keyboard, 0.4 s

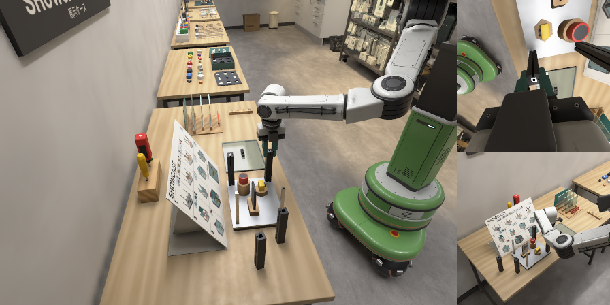R 131 604 796, 0 100 0, -99 0 -10, 24. Base. Camera 768, -2 60 80, 100 4 0

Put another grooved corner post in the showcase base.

> z12
